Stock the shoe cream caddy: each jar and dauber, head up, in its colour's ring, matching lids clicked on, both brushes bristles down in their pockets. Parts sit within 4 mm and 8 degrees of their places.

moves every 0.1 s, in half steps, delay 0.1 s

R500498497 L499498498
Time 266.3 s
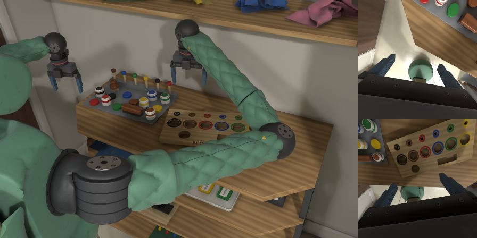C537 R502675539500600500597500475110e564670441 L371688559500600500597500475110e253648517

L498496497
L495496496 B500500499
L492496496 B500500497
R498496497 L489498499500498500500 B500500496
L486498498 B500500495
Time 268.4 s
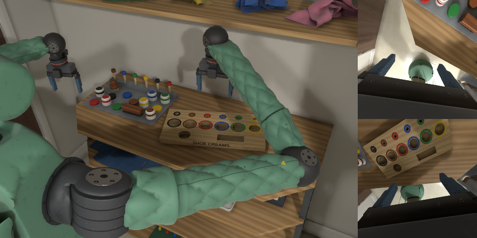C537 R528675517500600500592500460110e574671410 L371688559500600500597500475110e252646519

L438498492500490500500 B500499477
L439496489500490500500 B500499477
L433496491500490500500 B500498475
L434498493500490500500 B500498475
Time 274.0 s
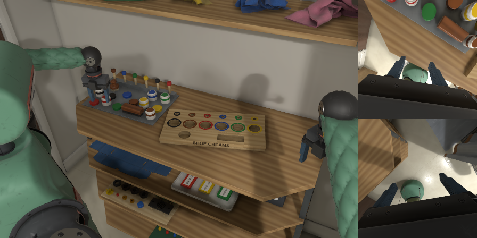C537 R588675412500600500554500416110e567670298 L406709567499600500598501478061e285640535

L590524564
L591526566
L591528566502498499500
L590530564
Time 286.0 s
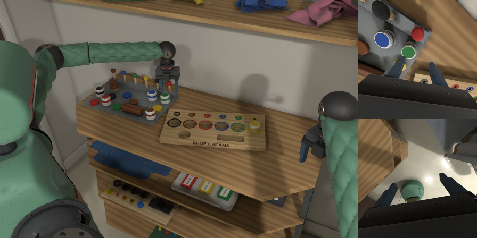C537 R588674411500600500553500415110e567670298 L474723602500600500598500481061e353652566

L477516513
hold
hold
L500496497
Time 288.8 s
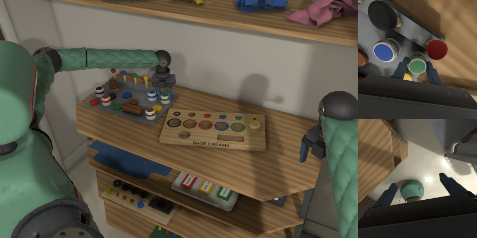C537 R588675411500600500553500416110e567670298 L472734604500600500598500481046e352655565

L499496498500500500500
hold
L500496497
hold
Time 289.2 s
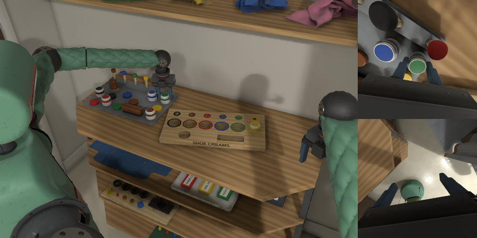C537 R588675411500600500553500416110e567670297 L472734604500600500598500481046e352654565

hold
L500488497
L504478495
L521464481
L542456463
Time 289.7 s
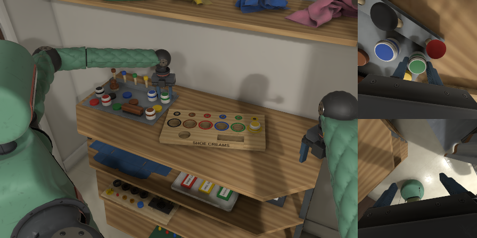C537 R588675411500600500553500416110e566670297 L472732603500600500598500481046e353654566

L566458444
L580468433e580502509
L588476427e586502507
L591478427e589504504
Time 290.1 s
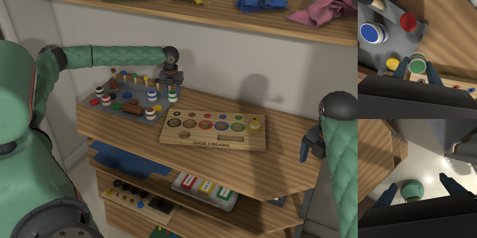C537 R588675411500600500553500415110e567671298 L486726592500600500598500481046e364653567

L589482429e592506502
L589486426
L588486427
L591488425
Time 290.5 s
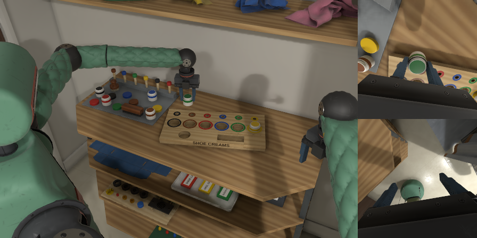C537 R588675411500600500554500416110e567671298 L505723578500600500598500481046e380654567

L591494427e604512488
L592494426e609508484
L589496426e607508481
L588498427e608512477
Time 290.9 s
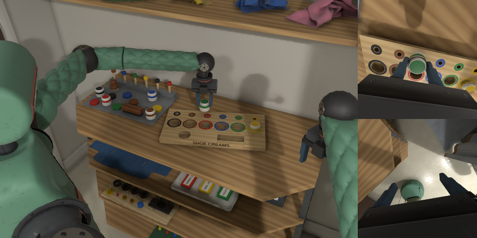C537 R588675411500600500554500416110e567670298 L523722563500600500598500481046e399655564

L589500426e608512472
L589500426e607510468
L586502428502500499500
L583504434
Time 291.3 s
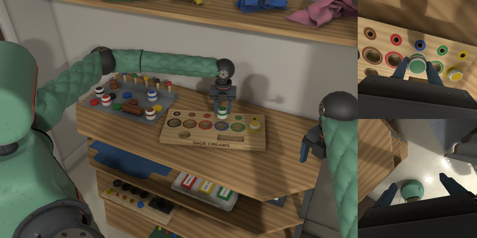C537 R588675411500600500554500416110e567670297 L542723548500600500598500481046e418656559

L561516448
L535526470
L513522487
hold
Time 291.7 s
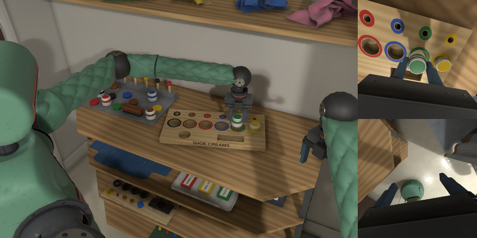C537 R588675411500600500554500416110e567670297 L554727539500600501598500481046e428659555

hold
L497496500
hold
hold
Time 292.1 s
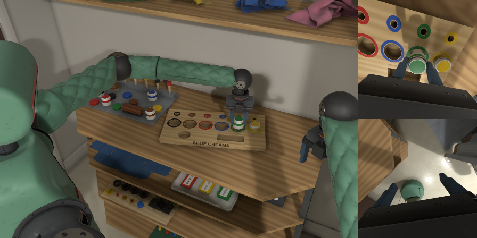C537 R588675411500600500553500415110e567670297 L554728539500600501598500481046e428659555

hold
L497496502
hold
hold
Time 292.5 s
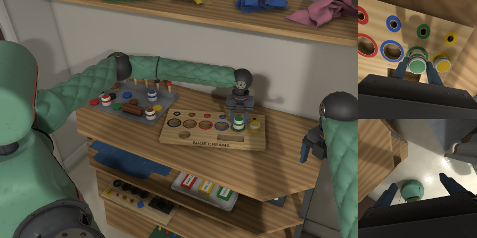C537 R588675411500600500553500416110e567670297 L554728539500600501598500481046e428659555

hold
L497498500
L496502501
L497504502
L497506502
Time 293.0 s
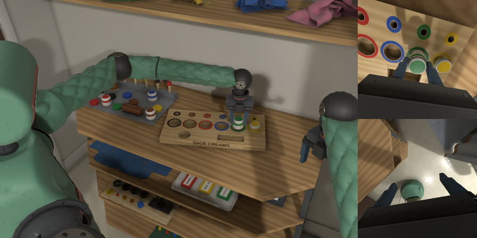C537 R588675411500600500554500416110e567670297 L554728539500600501598500481046e427660555

L497508500
L497510500
L499508498
L497508500
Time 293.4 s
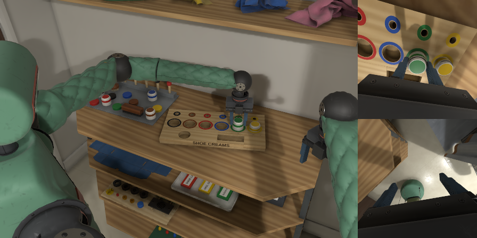C537 R588675411500600500553500416110e567670297 L554731539500600501598500481046e428661555

L497508500
L497508500
L497508500e518506491
L497508500500500500510
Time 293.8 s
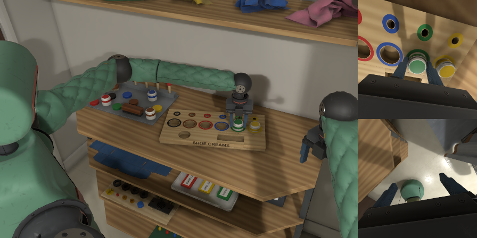C537 R588675411500600500553500416110e567670297 L553733539500600501598500481046e428662554

hold
hold
hold
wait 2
L498488501
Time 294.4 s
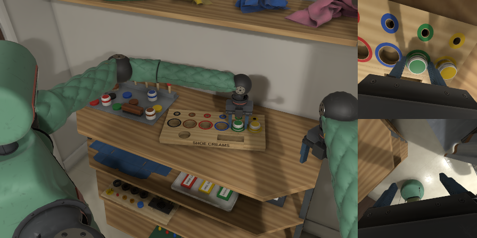C537 R588675411500600500553500416110e567670297 L554734539500600500598500481056e428661554

L498480501
L497468500
L493464501500500500505
L474458515
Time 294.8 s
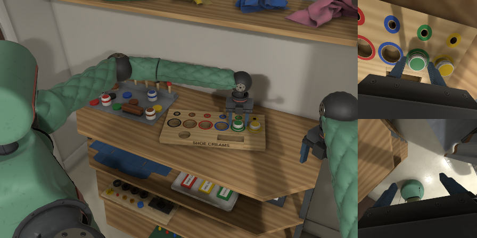C537 R588675411500600500554500416110e567670297 L553729539500600501598500481056e427659555

L448460535
L424470556e443490524
L407480567e425490527
L403488570e421492526
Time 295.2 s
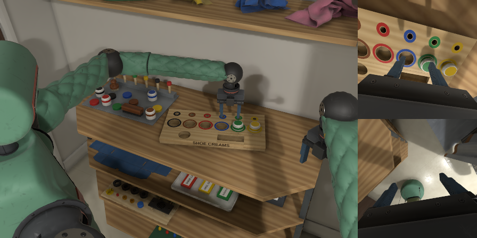C537 R588675411500600500554500416110e567670297 L540723549500600501598500481061e413656561

L403490567
L401492569
L405492566
L404492569e426496512
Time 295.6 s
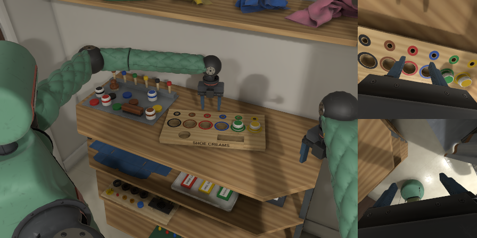C537 R588675411500600500553500415110e567670297 L521722563500600501598500481061e393655565

L403492570e426492509
L404494569e424494506
L403496567e427496503
L401498569
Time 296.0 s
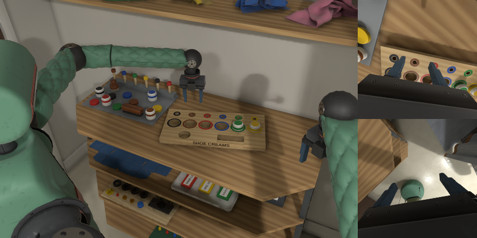C537 R588675411500600500554500416110e567670298 L501722578500600500598500481061e374653567

L405496566
L403500567
L406500565
L406502565e445492494
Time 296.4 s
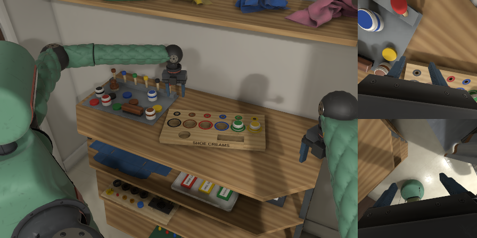C537 R588674411500600500553500416110e567670298 L481722592500600500598500481061e357652566

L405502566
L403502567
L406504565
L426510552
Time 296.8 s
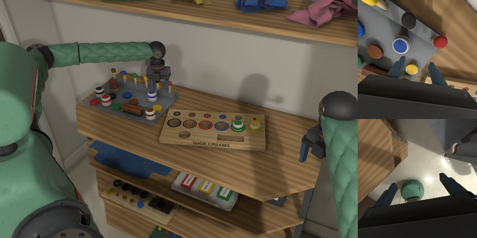C537 R588674411500600500553500416110e567671298 L462723606500600500598500481061e342650564

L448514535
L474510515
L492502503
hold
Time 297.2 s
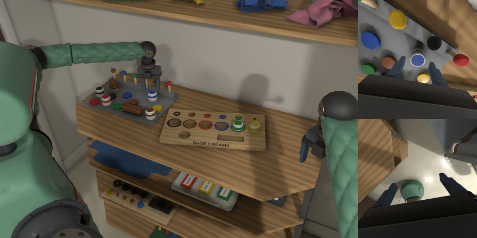C537 R588675411500600500553500415110e567671298 L455726612500600500598500481061e339651563

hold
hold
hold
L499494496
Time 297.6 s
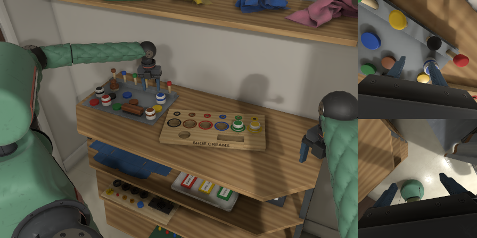C537 R588674411500600500554500416110e567671298 L455726612500600500598500481061e338651563

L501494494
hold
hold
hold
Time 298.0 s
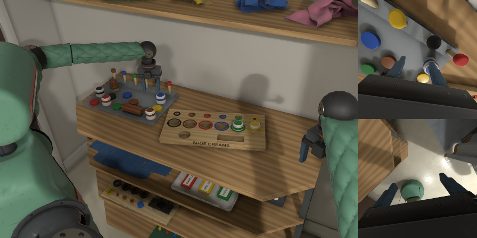C537 R588675411500600500554500416110e567671298 L455726611500600500598500481061e338651563

L510492490
L524488482
L541486471
L547490466e549502511
L541498468
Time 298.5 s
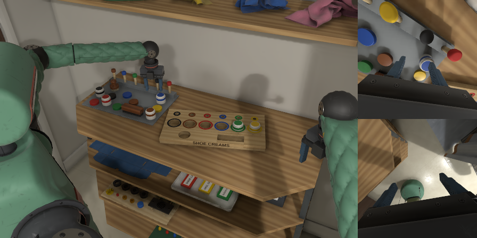C537 R588674411500600500553500415110e567671298 L461724607500600500598500481061e343651564

L527504479
L511506489
hold
hold
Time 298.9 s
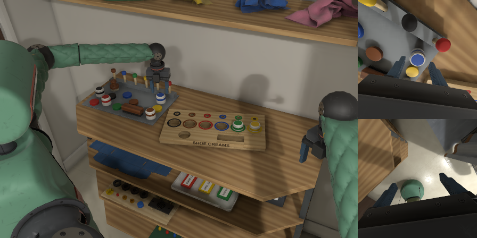C537 R588675411500600500554500416110e567670298 L466726604500600500598500481061e346651565

hold
L499508496
L499520496
L499532496
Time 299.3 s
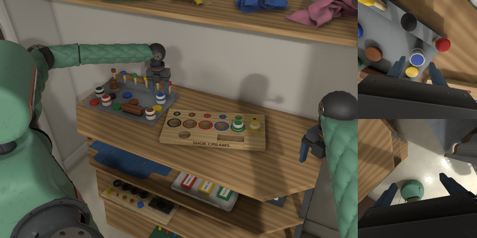C537 R588674411500600500553500416110e567670297 L466727604500600500598500481061e346652565

L499534498
L499528498
L499516498500500500500
L500504497
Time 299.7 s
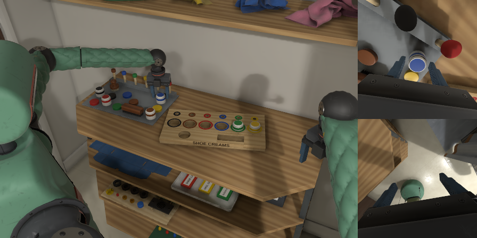C537 R588675411500600500553500416110e567670297 L466734604500600500598500481061e347654565

hold
L500496497
L500496497500500500479
hold
hold
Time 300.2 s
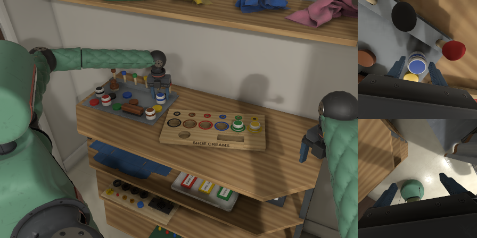C537 R588675411500600500553500416110e567670297 L466735604500600500598500481061e347654565

hold
hold
hold
L498496497500500500493
L498496497500500500504
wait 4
L500488497
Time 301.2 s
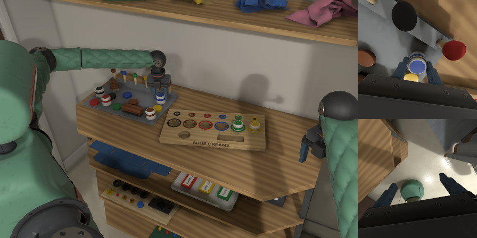C537 R588675411500600500553500416110e567670297 L466735604500600500598500481046e347654565

L504478495
L520464480
L541454461e542494508
L564456443e561494511
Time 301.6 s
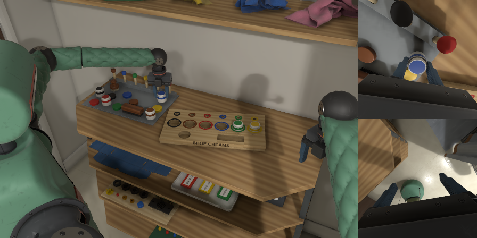C537 R588674411500600500553500415110e567670297 L470729600500600500598500481046e349653565

L579464432
L585474424
L586480421
L586484421e588508506
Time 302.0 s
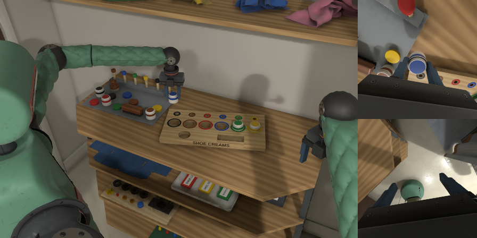C537 R588675411500600500553500416110e567670298 L487724586500600500598500481046e362653567

L586488421e594506503
L588488422e594508501
L586492421e602512497
L587494423e599510494
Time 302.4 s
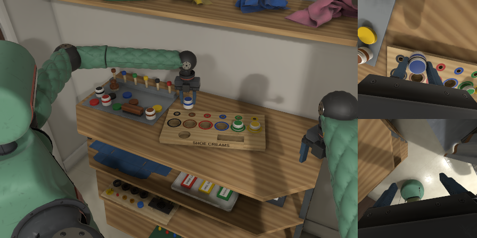C537 R588675411500600500554500416110e567670298 L505723570500600500598500481046e378654567

L587496423
L587498420
L584500422
L587502420e610510478
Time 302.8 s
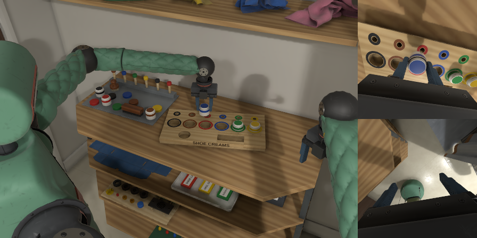C537 R588675411500600500554500416110e567670298 L523723554500600500598500481046e396656565

L581506428
L563514444502500499500
L537526466
L513520487
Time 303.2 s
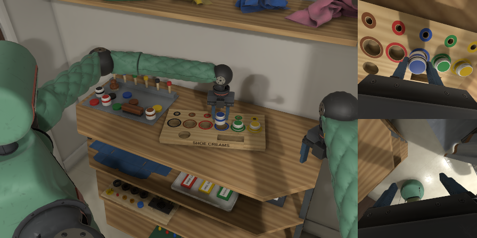C537 R588675411500600500554500416110e567670298 L536727543500600501598500481046e410657561

hold
hold
hold
hold
